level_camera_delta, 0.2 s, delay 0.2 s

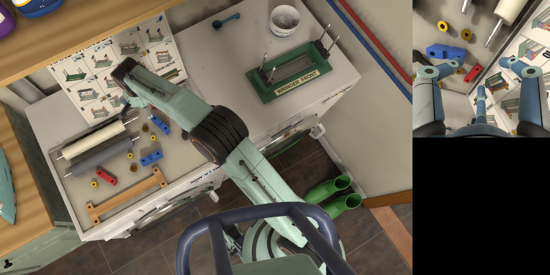R -226 1025 432, -4 100 7, -50 -8 86, 73, tips 0 -45 147, 39 22 147, -38 22 147. Base. Camera 1125, 0 96 29, 100 0 0

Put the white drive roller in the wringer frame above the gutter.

R500500500500500500501t500500500i500501500m500501500 B502567501
